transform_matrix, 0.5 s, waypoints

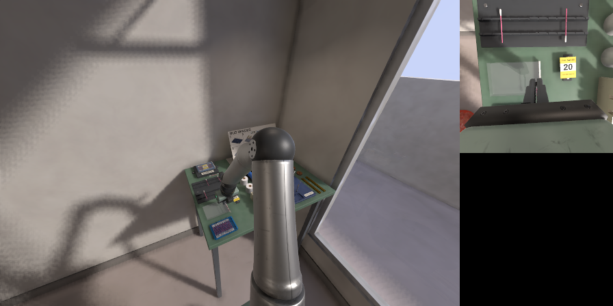R 542 -98 50, 29 -2 -96, 6 -100 4, 3. Base. Camera 14 113 719, 77 -35 -53, -41 -91 0
matrix: 0.954 0.064 0.293 0.542 0.072 -0.997 -0.016 -0.098 0.291 0.036 -0.956 0.050; gripper: 0.003
base: 0.000 0.000 0.000

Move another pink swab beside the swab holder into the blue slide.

matrix: 0.955 0.024 0.297 0.487 0.023 -1.000 0.006 -0.089 0.297 0.001 -0.955 0.045; gripper: 0.000
